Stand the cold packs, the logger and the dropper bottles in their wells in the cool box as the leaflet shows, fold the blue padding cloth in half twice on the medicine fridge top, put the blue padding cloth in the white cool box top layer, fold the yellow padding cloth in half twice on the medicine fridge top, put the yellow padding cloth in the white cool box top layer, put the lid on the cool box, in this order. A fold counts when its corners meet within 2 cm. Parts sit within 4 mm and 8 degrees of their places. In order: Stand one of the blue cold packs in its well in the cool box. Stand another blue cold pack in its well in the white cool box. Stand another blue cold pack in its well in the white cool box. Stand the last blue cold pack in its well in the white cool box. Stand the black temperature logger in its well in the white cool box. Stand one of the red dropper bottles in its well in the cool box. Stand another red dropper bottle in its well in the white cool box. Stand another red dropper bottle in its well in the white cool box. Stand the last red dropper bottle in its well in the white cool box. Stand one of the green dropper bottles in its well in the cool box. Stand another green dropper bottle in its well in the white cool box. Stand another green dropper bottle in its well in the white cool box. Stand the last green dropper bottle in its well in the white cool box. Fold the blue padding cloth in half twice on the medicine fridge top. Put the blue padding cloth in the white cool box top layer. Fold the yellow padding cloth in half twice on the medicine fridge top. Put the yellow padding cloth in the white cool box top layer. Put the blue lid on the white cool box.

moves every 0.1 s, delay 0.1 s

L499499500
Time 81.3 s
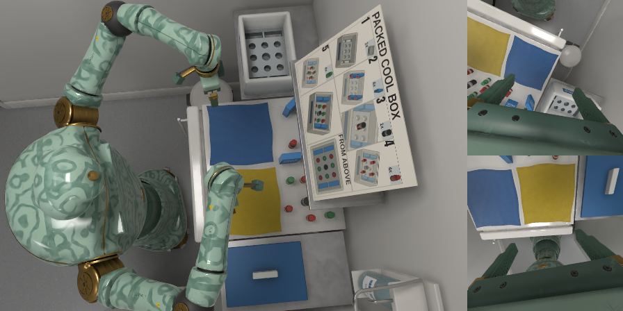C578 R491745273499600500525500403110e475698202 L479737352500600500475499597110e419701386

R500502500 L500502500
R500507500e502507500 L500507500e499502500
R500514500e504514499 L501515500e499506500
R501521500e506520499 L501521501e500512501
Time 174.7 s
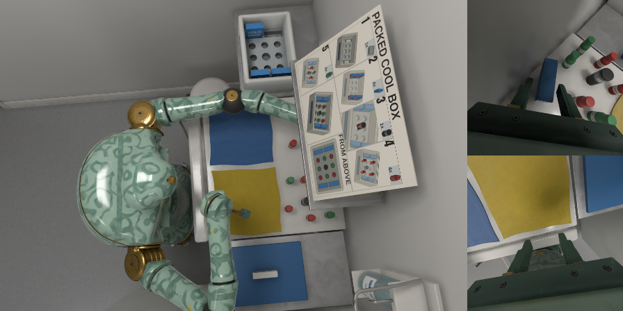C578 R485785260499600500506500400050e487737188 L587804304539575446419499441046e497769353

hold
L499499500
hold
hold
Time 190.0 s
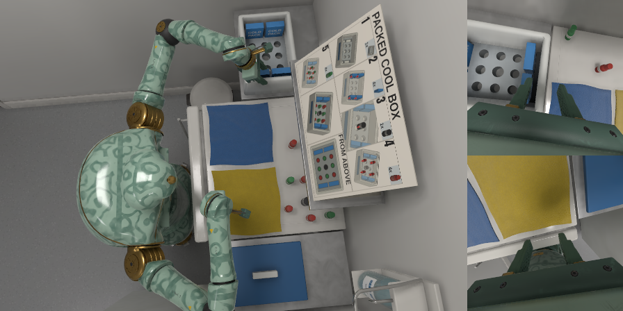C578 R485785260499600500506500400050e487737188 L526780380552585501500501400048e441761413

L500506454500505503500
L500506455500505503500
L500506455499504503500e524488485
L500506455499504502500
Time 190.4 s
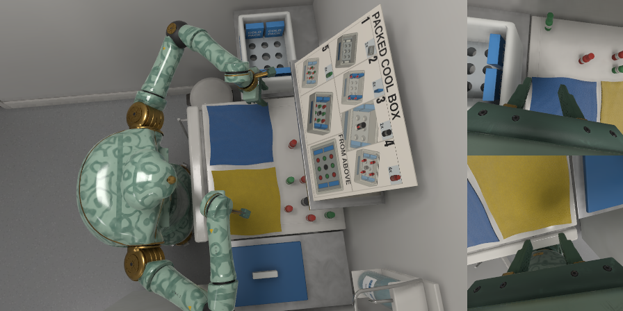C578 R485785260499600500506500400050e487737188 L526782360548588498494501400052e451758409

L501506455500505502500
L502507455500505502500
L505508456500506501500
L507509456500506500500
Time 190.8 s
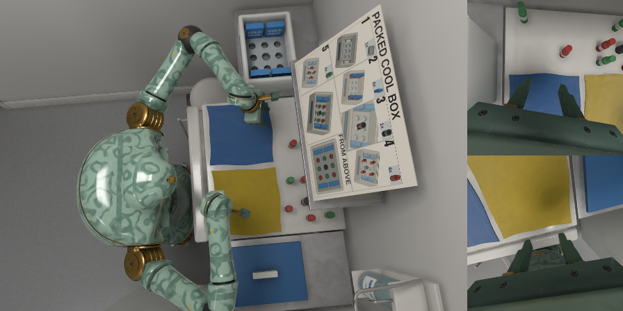C578 R485785260499600500506500400050e487737188 L527785344545589495488500401052e463753401

L508509456500506500500
L508509456500506500500
L508510457499507500500
L508510457499507500500
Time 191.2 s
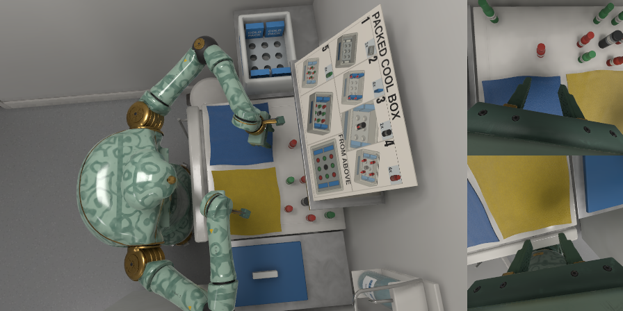C578 R485785260499600500506500400050e487737188 L531789323544590491479501402052e475752390

L508509456500507500500
L509509456500506500500
L510510457500506500500
L512510458499506500500
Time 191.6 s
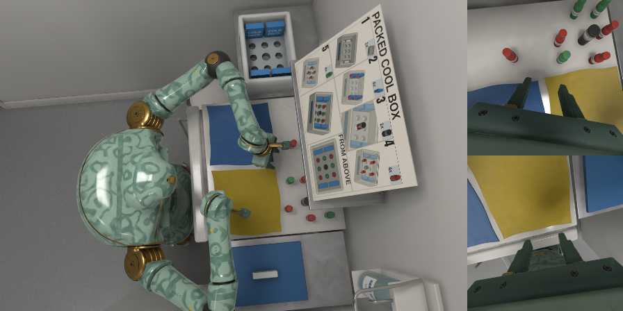C578 R485785260499600500506500400050e487737188 L536794304542590487470500405052e485753377

L516510460499505500500
L522509463500503499500
L527509466500502499500
L530508469
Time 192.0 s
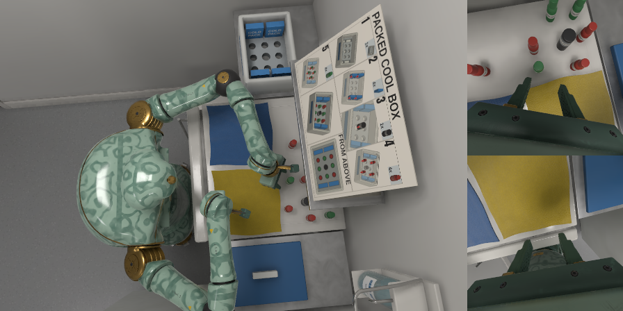C578 R485785260499600500506500400050e487737188 L541798289540590484464500407052e492756361

L529508474
L526506478
L519504485
L513503490
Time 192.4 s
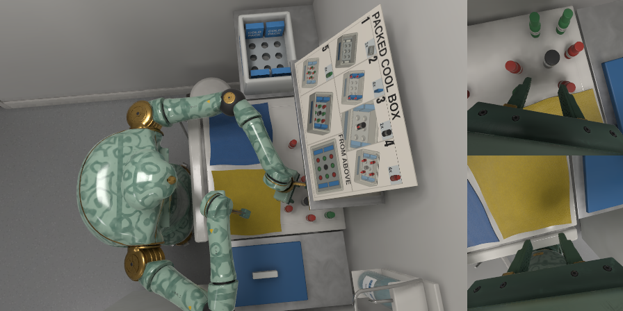C578 R485785260499600500506500400050e487737188 L555802276540590484463500407052e496759346

hold
L502499499
hold
hold
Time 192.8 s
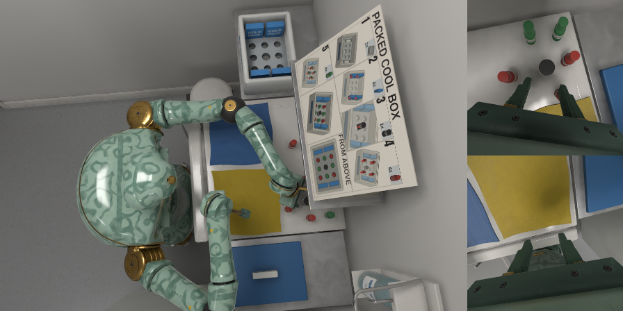C578 R485785260499600500506500400050e487737188 L558803273541590484463500407052e496760342

L502501500
L506504499
L509506497
L511507495
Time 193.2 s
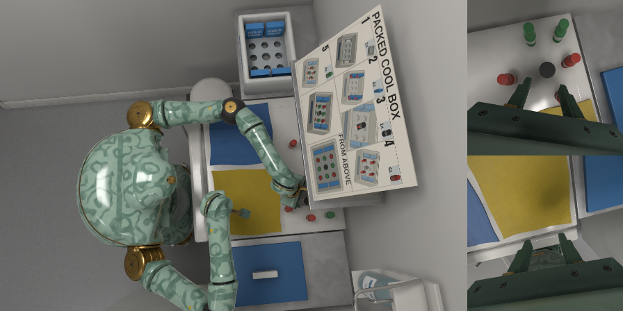C578 R485785260499600500506500400050e487737188 L560804273541590484463500407052e497760341

L512508495
L511508496499499500500
L510507497
L509506497
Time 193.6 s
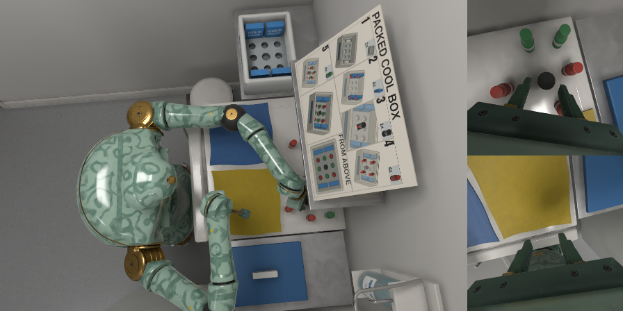C578 R485785260499600500506500400050e487737188 L565807271540590484463500407052e497763336

L507504497
L504502498
L502500499
hold
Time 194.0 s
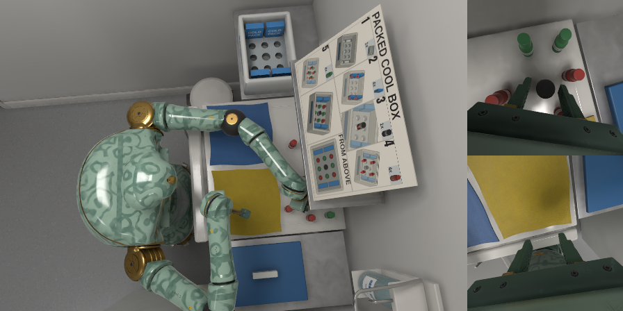C578 R485785260499600500506500400050e487737188 L568810270540590484464499407052e497765332

hold
hold
L499499501500500499460
L499499501500500500460
L500499500500500500460
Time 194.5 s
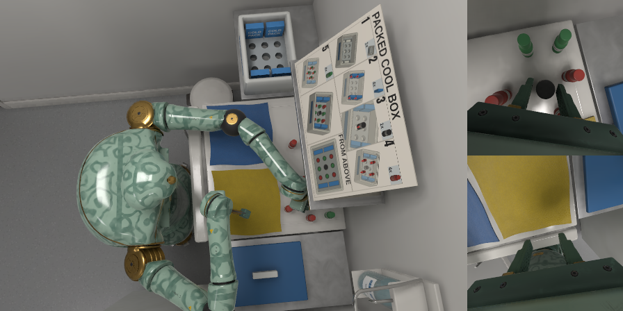C578 R485785260499600500506500400050e487737188 L568810270541590484464500407044e497765332

L500499499500500500490
L499500500500500500490
L499499500500500500490
hold
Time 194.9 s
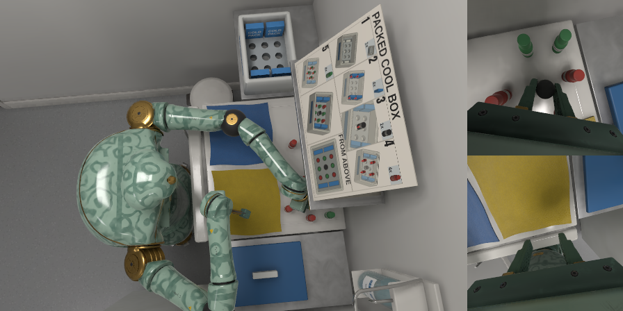C578 R485785260499600500506500400050e487737188 L568810270541590484464500407030e497765332

hold
hold
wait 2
L493492502
L486485504
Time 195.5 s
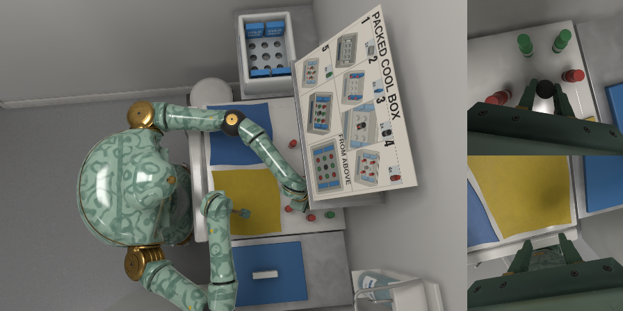C578 R485785260499600500506500400050e487737188 L568810270541590484464500407030e497765332

L475481506
L465483508
L461485511
L461485514501500501500
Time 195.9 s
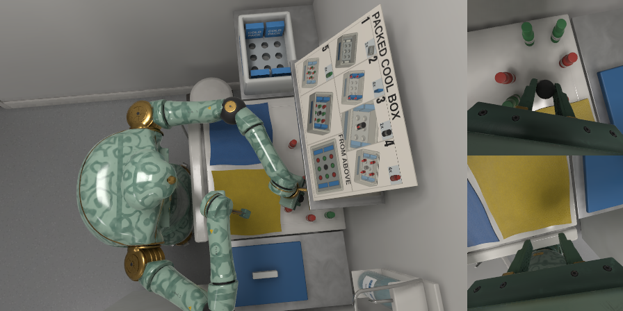C578 R485785260499600500506500400050e487737188 L557802273542589483464500407030e497760341

L464483518501498501500
L468481523501496501500
L473481528500494501500
L477480531500494501500
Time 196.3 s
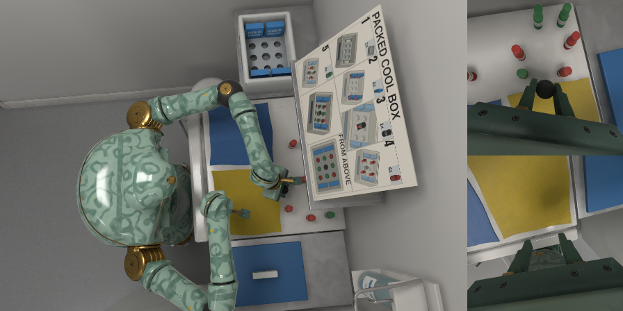C578 R485785260499600500506500400050e487737188 L544796279542589485466500406030e494754353

L480480534501494501500
L482480536501493501500
L485482538501492501500
L487484539500492500500
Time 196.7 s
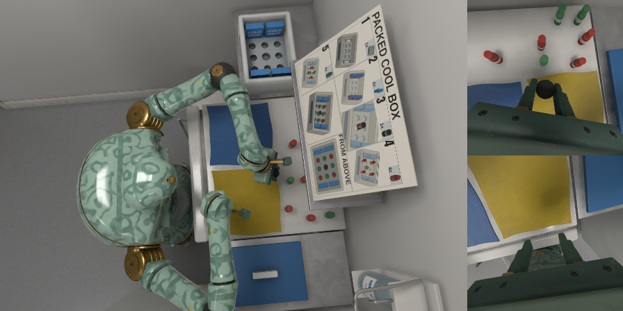C578 R485785260499600500506500400050e487737188 L535788292543590489475500403030e488748366

L489486540500492500500
L490487542500491501500
L490487542501491501500
L490487542501491500500
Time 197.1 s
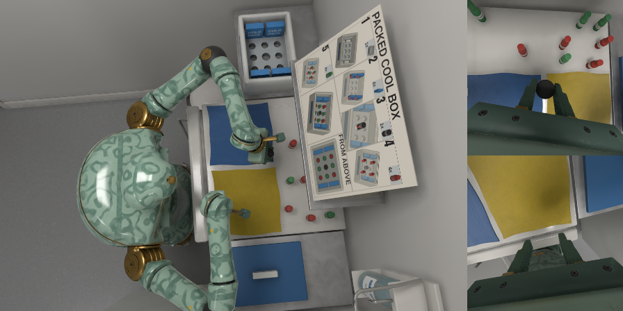C578 R485785260499600500506500400050e487737188 L530782311544590494488499401030e480745379

L491487542501492500500
L491487542500492500500
L491487541500491501500
L491487541500491501500
